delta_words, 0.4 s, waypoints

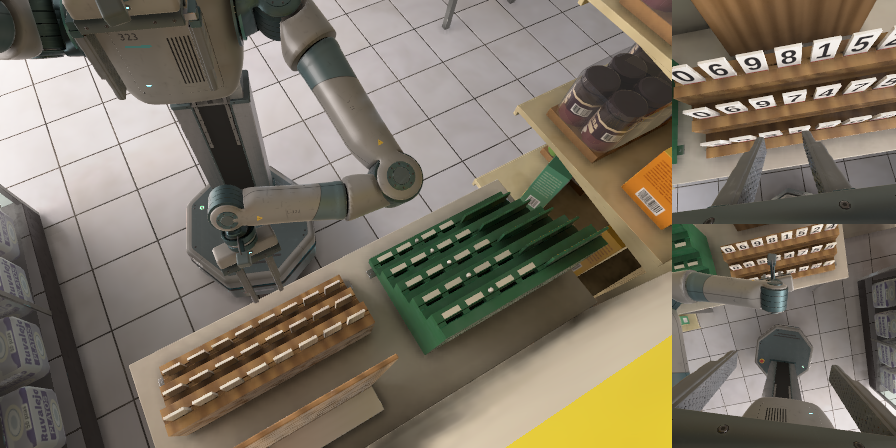R -254 507 477, 0 100 0, -99 0 -14, 128. L -148 968 289, 19 91 -36, -89 1 -46, 51. Base. Camera 1150, 1 90 43, 100 -1 0

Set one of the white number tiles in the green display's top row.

R right 0 tipaway 0 L left 21 down 28 near 25 tipnear 2 ccw 1 B500500500
